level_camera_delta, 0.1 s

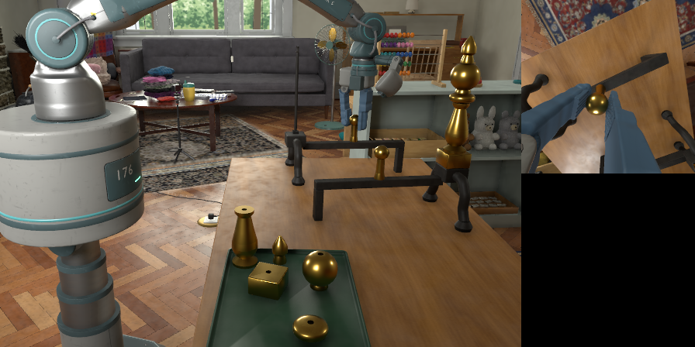R 266 301 1225, 1 100 0, 77 0 -63, 28. Base. Camera 439, 0 34 94, 100 0 0

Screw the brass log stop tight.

R496499496500541501472 B500500500
